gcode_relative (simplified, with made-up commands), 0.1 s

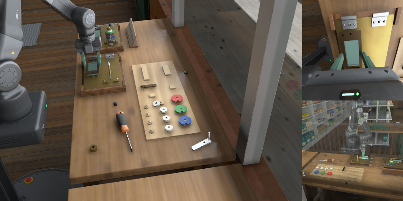R 384 231 55, 0 0 -100, 100 -1 0, 57. Base. Camera 479 -1080 815, 10 79 -61, 99 -16 -4

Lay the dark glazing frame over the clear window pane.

G91 G1 X0.2 Y0.4 Z-1.8 A0.0 B0.0 C0.0 S49.3
